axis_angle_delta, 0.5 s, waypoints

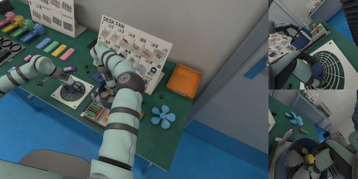R 522 -115 82, 0 0 -100, -85 -52 0, 32, tips 13 17 104, 17 62 105, 3 61 105. L 518 119 18, 0 -1 -100, -8 100 -1, 54, tips 13 -6 104, 18 -72 105, 4 -72 105. Base. Camera 127 -276 738, 54 7 -84, 19 -98 4

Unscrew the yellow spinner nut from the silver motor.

right position: 0.0 -0.1 -0.1; rotation: 0.00 0.00 -1.00 61.0; gripper: 3.2; thumb: 0.0 0.0 0.0; index: 0.0 0.1 0.0; middle: 0.0 0.0 0.0
left position: 0.0 0.0 0.0; rotation: 0.99 0.14 -0.10 0.1; gripper: 5.4; thumb: 0.0 0.0 0.0; index: 0.0 0.0 0.0; middle: 0.0 0.0 0.0
base: 0.0 0.0 0.0
